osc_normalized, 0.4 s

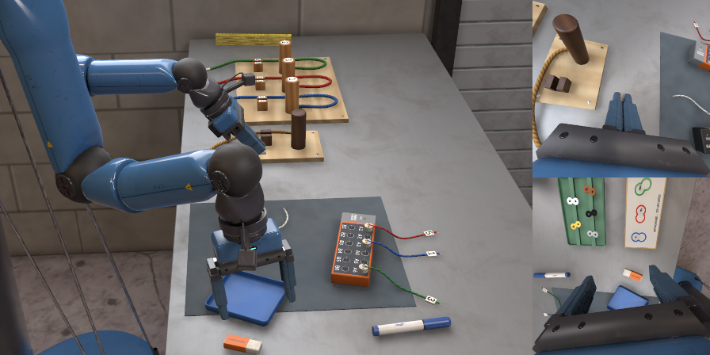R 367 -511 996, 10 -10 -99, -99 -4 -10, 94. L 495 62 921, 61 -15 -78, -19 -98 4, 6. Base. Camera 189 -1369 1769, 19 82 -54, 97 -23 -1

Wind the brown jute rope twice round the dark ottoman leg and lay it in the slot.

[0.000, 0.000, 0.000, 0.000, 0.000, 0.000, -1.00, -0.007, -0.072, 0.603, -0.094, 0.028, 0.013, 1.00, 0.000, 0.000, 0.000]
